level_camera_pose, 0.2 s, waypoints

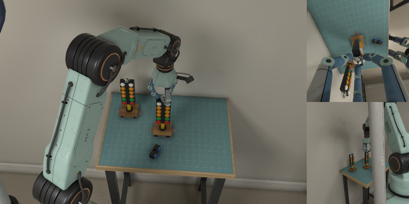R 40 937 850, 0 100 0, -73 0 -69, 31, tips 0 -23 147, 20 12 146, -20 11 147. Base. Camera 1149, 0 75 66, 100 0 0
R510734463500600500427500431031t500500500i500500500m500500500 B500500500

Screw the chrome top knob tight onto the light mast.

R510734463500600500427500431025t500505500i496498500m504498500
